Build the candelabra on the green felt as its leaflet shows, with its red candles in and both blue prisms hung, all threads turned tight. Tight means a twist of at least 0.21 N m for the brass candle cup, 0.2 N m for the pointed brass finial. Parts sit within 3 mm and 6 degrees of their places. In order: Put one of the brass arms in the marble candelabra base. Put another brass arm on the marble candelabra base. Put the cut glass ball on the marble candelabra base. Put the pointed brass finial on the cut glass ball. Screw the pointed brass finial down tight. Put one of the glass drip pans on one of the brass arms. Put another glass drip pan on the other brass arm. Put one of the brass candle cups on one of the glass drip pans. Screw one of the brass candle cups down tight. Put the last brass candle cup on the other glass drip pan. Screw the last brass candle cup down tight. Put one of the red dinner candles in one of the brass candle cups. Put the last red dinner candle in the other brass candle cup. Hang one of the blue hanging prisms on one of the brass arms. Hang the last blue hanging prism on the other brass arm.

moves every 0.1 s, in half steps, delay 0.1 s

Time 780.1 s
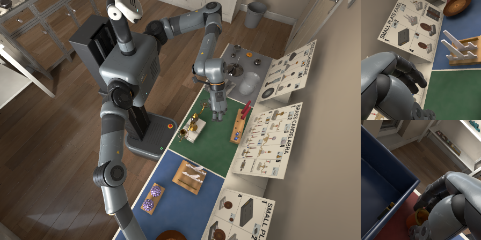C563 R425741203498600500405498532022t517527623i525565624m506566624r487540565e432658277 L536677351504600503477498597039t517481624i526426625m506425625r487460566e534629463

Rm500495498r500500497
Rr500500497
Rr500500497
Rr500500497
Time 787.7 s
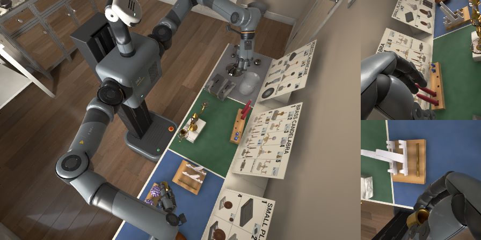C563 R480693269471525592535593486021t517528623i525565624m506566624r487542557e412638278 L573667417505600502494498600039t517481624i526426625m506425625r487460566e511626503

R542496533506472476500
R539490536506472476500
R537488540506472476500
R535486541506472476500
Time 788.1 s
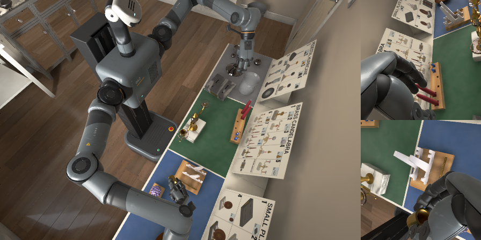C563 R488692276456527585553585500021t517528623i525565624m506566624r487542557e419641277 L573667417505600502494498600039t517481624i526426625m506425625r487460566e511626503

R533484540505472478500
R532482542505472478500
R532482542506472476500t502510498m500494498r500501499
R532482542506472476500e528500501
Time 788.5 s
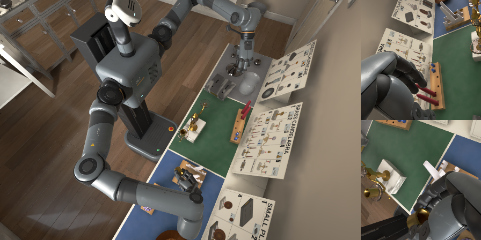C563 R495689285443533576565574517021t517528623i525565624m506566624r487542557e424642277 L573667417505600502494498600039t517481624i526426625m506425625r487460566e511626503

R532484542505472478500e529496504
R531484544505472478500
R531482544506470476500
R531482544506470476500
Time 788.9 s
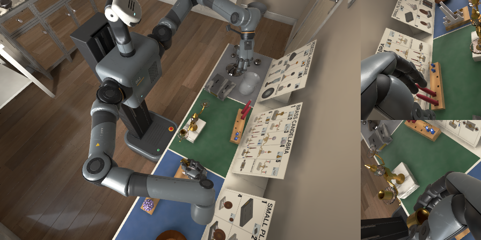C563 R502685293434541564571561534021t517527623i525565624m506566624r486543556e430643278 L573667417505600502494498600039t517481624i526426625m506425625r487460566e511625503

R531482544506472476500
R529482543506472476500
R529482543506472476500
R529482543505472478500
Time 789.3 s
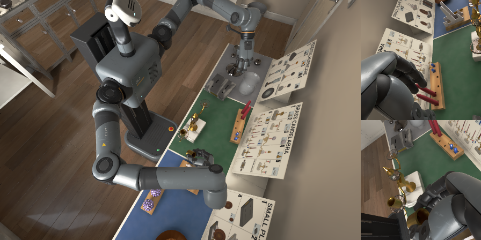C563 R508682303430551550571546553021t517527623i525565624m506566624r486543556e437644279 L573667417505600502494498600039t517481624i526426625m506425625r487460566e511625503

R529482539505474478500
R518490525504484486500
R505496509
R498500499500500500500
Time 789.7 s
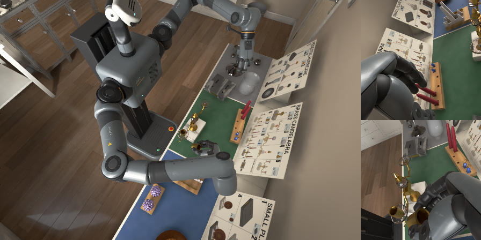C563 R513679309430558541567536565021t517527623i525565624m506566624r486543556e444645281 L573667417505600502494498600039t517481624i526426625m506425625r487460566e511625503

hold
hold
hold
R501498503
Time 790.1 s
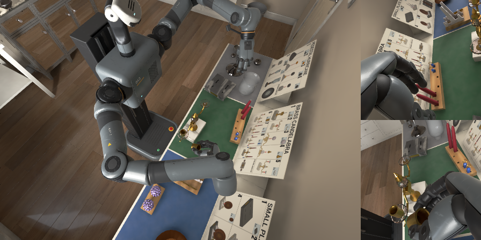C563 R513680309430558541567536565021t517527623i525565624m506566624r486543556e444645281 L572667417505600502494498600039t517481624i526426625m506425625r487460566e511625503

hold
hold
R500500500
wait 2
R512492518502488490500
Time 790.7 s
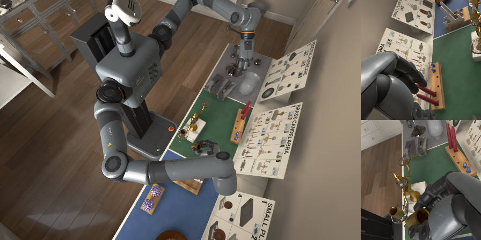C563 R513679309430558541567536565021t517527623i525565624m506566624r486543556e444645281 L573667417505600502494498600039t517481624i526426625m506425625r487460566e511625503

R525484537504476480500
R530482546504470476500t500510498e539496515
R530484546503470477500e540494517 L500500504
R524488545505470478500 L499500502
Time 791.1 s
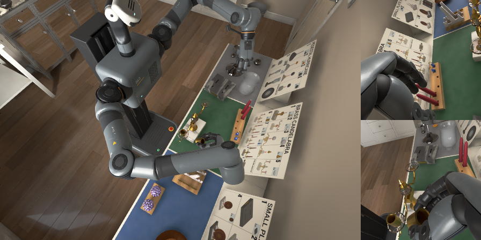C563 R519677316432567531559525577021t517527623i525565624m506565624r486543556e449645283 L573667417505600502494498600039t517481624i526426625m506425625r487460566e511625503

R519492547507470479500
R514498549507470479500
R510504552506468481500
R509508556506468481500
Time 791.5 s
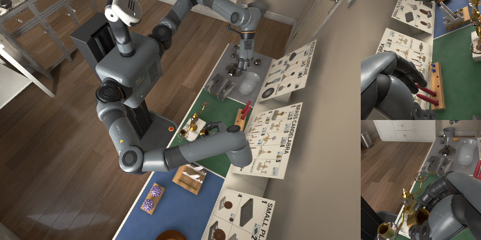C563 R523676326438576519543512590021t516527624i525565624m506566624r486543556e457646287 L572667417505600502494498600039t517481624i526426625m506425625r487460566e510625503

R505510559506468481500
R503512558506468481500e524504515
R504512556506468481500
R504512556507468483500
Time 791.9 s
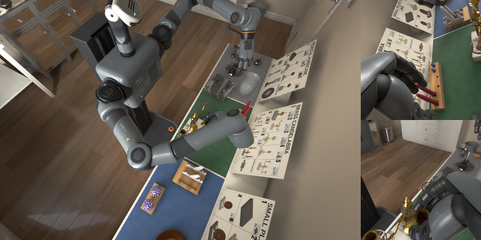C563 R524679338446584508520504598021t516527624i525565624m506565624r486543556e462649290 L572667417505600502494498600039t517481624i526426625m506425625r487460566e511625503

R504512556507470483500
R504512556506470481500
R504512556506468481500
R504512556506468481500
